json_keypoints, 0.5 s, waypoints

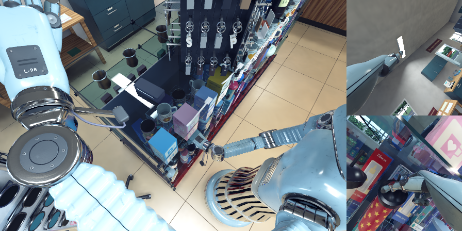R 527 36 471, 40 1 -92, 91 -9 40, 50, tips 78 58 112, 28 124 134, 7 125 128, -9 58 72, -21 59 66. L 665 289 1260, 80 -17 -57, -47 40 -79, 54, tips 57 -141 61, 29 -204 87, 5 -218 91, -20 -206 88, -45 -176 76. Camera 301 339 1428, 35 -34 -87, -76 -64 -5
{"right": {"points": [478.2, 35.6, 581.0, 494.6, 39.6, 457.1, 558.6, 33.2, 485.2], "thumb": [77.6, 58.0, 111.8], "index": [28.3, 124.2, 133.6], "middle": [6.8, 125.3, 127.5], "ring": [-9.2, 58.0, 72.3], "little": [-20.5, 58.6, 66.1]}, "left": {"points": [568.6, 309.4, 1328.2, 647.4, 304.0, 1230.7, 682.6, 274.6, 1288.8], "thumb": [57.4, -140.5, 60.7], "index": [29.3, -204.0, 86.9], "middle": [4.6, -218.1, 91.3], "ring": [-19.8, -206.2, 88.0], "little": [-44.6, -175.6, 76.0]}}

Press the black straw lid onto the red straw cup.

{"right": {"points": [501.8, 35.6, 580.1, 496.5, 39.2, 456.2, 558.2, 33.4, 469.5], "thumb": [76.0, 61.4, 111.9], "index": [28.3, 120.3, 133.6], "middle": [6.8, 125.2, 127.6], "ring": [-9.5, 58.1, 73.1], "little": [-19.3, 58.8, 66.2]}, "left": {"points": [568.7, 309.8, 1328.4, 647.4, 304.1, 1230.7, 682.6, 274.7, 1288.8], "thumb": [56.6, -140.6, 60.7], "index": [29.2, -204.1, 87.1], "middle": [4.8, -217.4, 92.2], "ring": [-20.0, -205.4, 88.7], "little": [-45.3, -175.5, 76.6]}}
